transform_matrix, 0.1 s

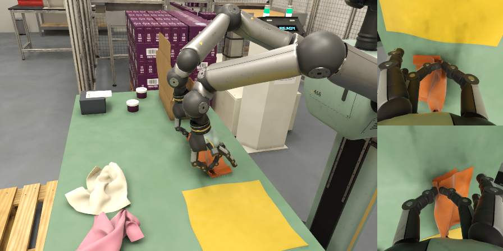R 556 -202 45, -24 0 -97, -97 2 24, 0, tips 0 -12 145, 23 78 145, 0 4 146, -23 78 145. L 556 25 46, -24 1 -97, 97 -1 -24, 0, tips 0 11 143, 23 -78 145, 0 -5 142, -23 -78 145. Base. Camera 836 689 587, -26 -84 -48, -96 27 4
right matrix: -0.018 -0.971 -0.237 0.556 -1.000 0.017 0.005 -0.202 -0.001 0.237 -0.971 0.045; gripper: 0.000; thumb: 0.000 -0.012 0.145; index: 0.023 0.078 0.145; middle: 0.000 0.004 0.146; ring: -0.023 0.078 0.145
left matrix: 0.008 0.970 -0.242 0.556 1.000 -0.005 0.012 0.025 0.010 -0.242 -0.970 0.046; gripper: 0.000; thumb: 0.000 0.011 0.143; index: 0.023 -0.078 0.145; middle: 0.000 -0.005 0.142; ring: -0.023 -0.078 0.145
base: 0.000 0.000 0.000

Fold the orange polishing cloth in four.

right matrix: -0.018 -0.970 -0.244 0.569 -1.000 0.018 0.004 -0.201 0.000 0.244 -0.970 0.035; thumb: 0.000 0.015 0.128; middle: 0.000 -0.034 0.117; ring: -0.023 0.079 0.145
left matrix: 0.008 0.969 -0.247 0.570 1.000 -0.005 0.012 0.024 0.011 -0.247 -0.969 0.036; thumb: 0.000 -0.012 0.130; middle: 0.000 0.025 0.123
